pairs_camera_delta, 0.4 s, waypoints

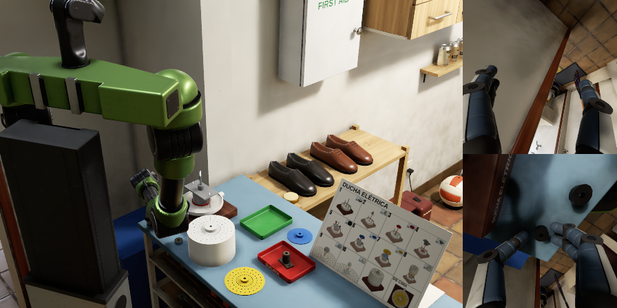R -291 258 2102, 2 87 49, -27 48 -84, 34, tips 0 -26 145, 12 25 147, -12 25 147. L -836 -44 2183, -20 56 81, -37 72 -59, 126, tips 0 75 145, 12 -74 147, -12 -74 147. Base. Camera 2129, -2 -87 -49

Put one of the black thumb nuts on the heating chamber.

R: position x=+0 y=+0 z=+0 rotation rx=+0.1 ry=+0.0 rz=+0.0 grip=-10 thumb thumb_x=+0 thumb_y=+4 thumb_z=+0 index index_x=+0 index_y=-6 index_z=+0 middle middle_x=+0 middle_y=-5 middle_z=+0 | L: position x=+0 y=+0 z=+0 rotation rx=+0.0 ry=+0.0 rz=+0.1 | base forward=+0 left=+0 turn_left=+0.0
